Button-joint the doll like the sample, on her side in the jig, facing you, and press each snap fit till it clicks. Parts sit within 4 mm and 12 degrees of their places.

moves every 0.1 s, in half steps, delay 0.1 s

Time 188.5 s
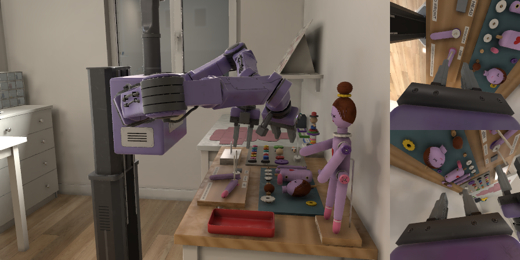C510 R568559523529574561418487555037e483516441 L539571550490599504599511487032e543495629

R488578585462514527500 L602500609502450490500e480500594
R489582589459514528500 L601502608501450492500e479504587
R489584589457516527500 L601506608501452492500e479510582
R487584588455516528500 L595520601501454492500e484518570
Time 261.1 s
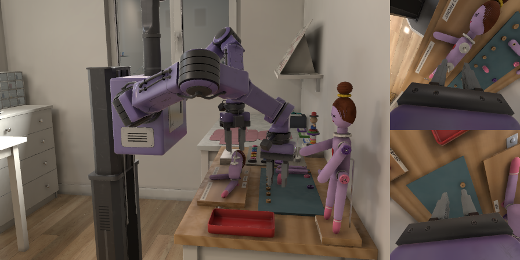C510 R562593509499600501411499545031e501506456 L533575557501600500596500528037e532480628

R612514583499544497500e584522606 L574482605501424503500
R605512599499538497500e580530619 L598496594501428503500
R599514608501534498500e570540623 L617500581502436501500
R586514602501530498500e557544622 L628504566503444499500
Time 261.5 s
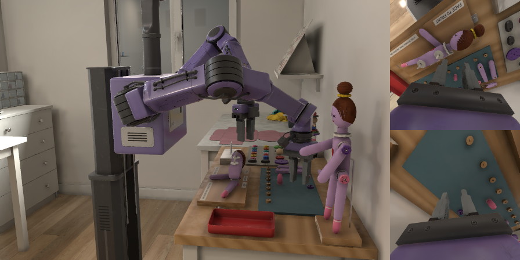C510 R581595524499600500426500567031e517509475 L546571575499600499574501567037e526477645

R573518592501526498500 L630510556503450499500
R549518566501518498500 L627530548503454499500
R529516539 L623550539501460498500
R511510516501504498500 L614576533501464498500e554550478
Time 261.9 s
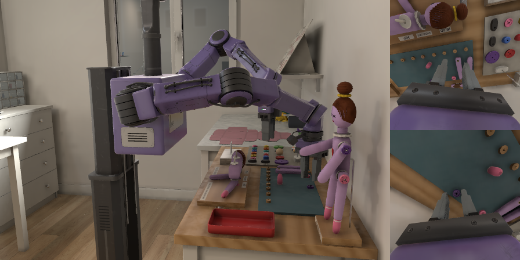C510 R593598539499600500437500577031e525517495 L569574584499600500550501587037e528480648

L608590528501468498500e560562474
L595596527501472498500
L583590524501476498500
L558570517501484498500
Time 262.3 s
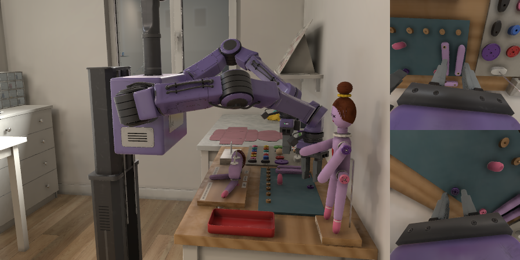C510 R594599540500600500438500578031e526519498 L588589589499600500532500595037e538490643

L533546508501490498500
L514524504
hold
R500500500
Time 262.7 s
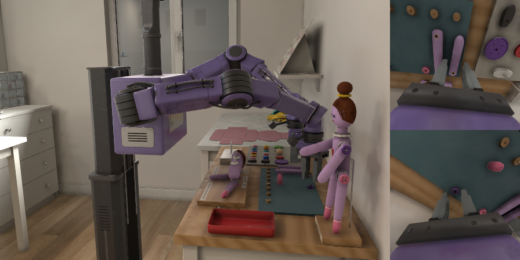C510 R594599540500600500437500578031e526519498 L594597591499600500526500596037e543497640

hold
hold
R500506500 L501508498498500499495
R500516500 L500520500
R500528500 L500536500
